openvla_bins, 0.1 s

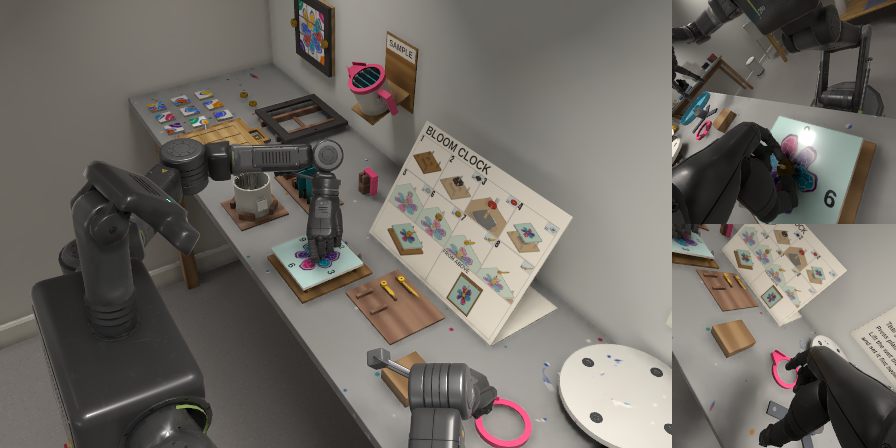R 176 298 977, 0 78 63, 56 -52 64, 61, tips 15 -5 125, 15 99 125, 6 43 74, -10 41 65, -21 39 59. L -40 70 1414, 1 78 62, 6 -62 78, 11, tips 17 -28 107, 18 -64 109, 7 -45 63, -10 -43 56, -22 -41 51. Base. Camera 979, 0 -78 -63

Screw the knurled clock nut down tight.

128 128 128 128 128 128 162 128 128 128 128 128 128 128 128 128 128 128 128 128 128 128 128 128 128 128 115 118 36 128 128 128 128 127 128 128 128 128 128 128 128 128 128 128 128 128 128
